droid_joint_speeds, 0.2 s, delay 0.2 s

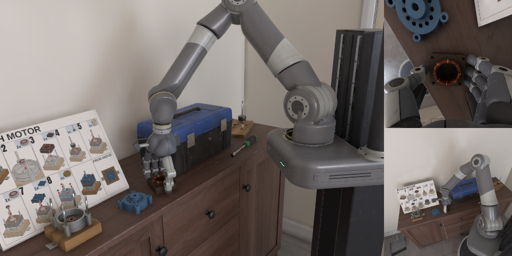R joints 55 38 46 121 -55 41 78, 513 -118 34, 7 2 -100, 39 -92 0, 84, tips 0 -57 176, 30 50 178, 0 50 178, -30 50 178. Torso joints 723. Base. Camera 473 915 555, -7 -95 -31, -100 8 -3

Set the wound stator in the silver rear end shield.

[0.00, 0.00, 0.00, 0.00, 0.00, 0.00, 0.00, 0.60, 0.000, 0.120, -0.020, 0.000, -0.058, -0.009, 0.000, -0.059, -0.010, 0.000, -0.058, -0.009, 0.000, 0.000, 0.000, 0.00]
